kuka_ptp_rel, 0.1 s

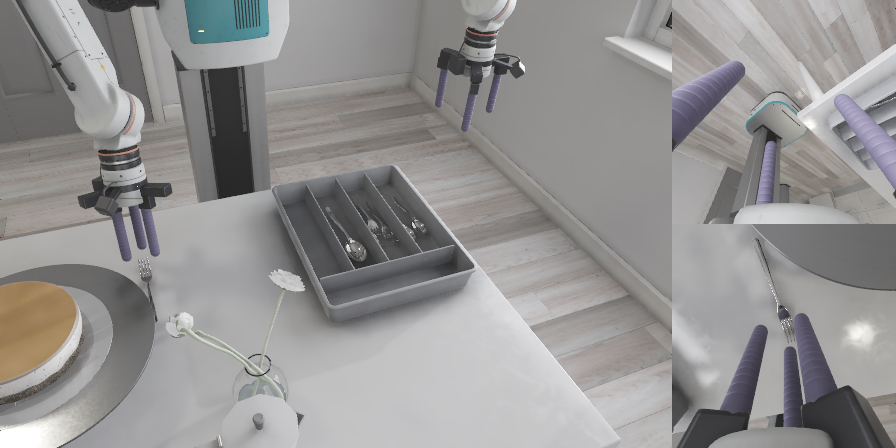R joints 138 23 9 112 101 25 -157, 621 -283 57, 31 -2 -95, 42 -89 16, 38. L joints 155 9 -24 114 16 -46 44, 499 441 153, 0 0 -100, 87 -50 0, 116. Torso joints 686. Camera 1377 -217 704, -71 29 -64, 35 94 3

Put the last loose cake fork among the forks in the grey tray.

R: PTP_REL {A1 -0.74, A2 0.20, A3 -0.21, A4 0.04, A5 -0.92, A6 -1.02, A7 -0.44}
L: GRIP(116.0)
